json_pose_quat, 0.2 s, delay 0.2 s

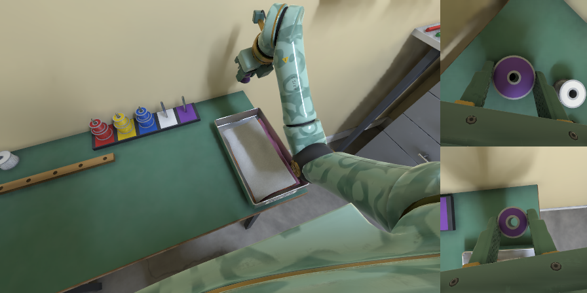R 591 -271 142, 50 6 -87, 13 -99 0, 34. L 533 606 29, 43 24 -87, 50 -87 0, 49. Base. Head -20 57. Camera 146 -24 523, 51 -19 -84, -35 -94 0
{"right": {"position": [0.591, -0.271, 0.142], "rotation": [0.015, -0.964, -0.064, -0.258], "gripper": 0.034}, "left": {"position": [0.533, 0.606, 0.029], "rotation": [0.064, -0.934, -0.251, -0.247], "gripper": 0.049}, "base": [0.000, 0.000, 0.000], "head": [-0.353, 1.001]}

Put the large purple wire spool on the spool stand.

{"right": {"gripper": 0.000}, "left": {"position": [0.534, 0.600, 0.053], "rotation": [0.067, -0.934, -0.246, -0.250], "gripper": 0.039}, "head": [-0.354, 1.001]}
